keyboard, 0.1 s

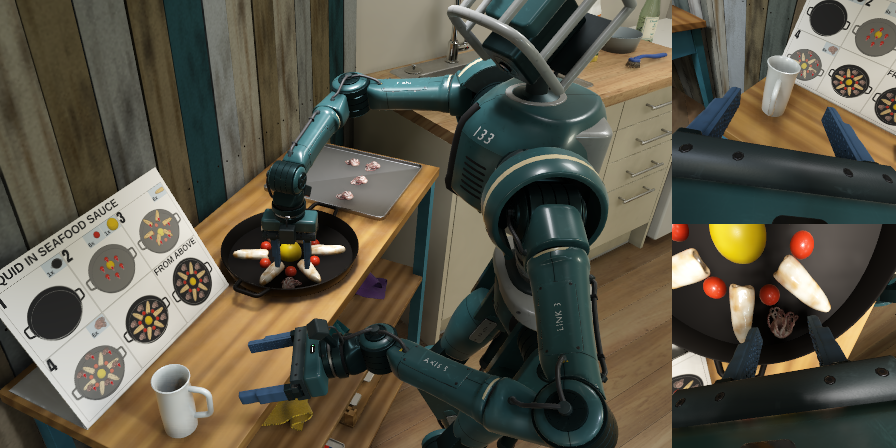R -100 809 1045, 0 100 0, 99 0 -10, 53. L -138 736 668, -97 25 2, 2 -1 100, 94. Base. Camera 871, 0 56 83, 100 1 0

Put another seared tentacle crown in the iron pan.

R> d7 r7 w22 e1
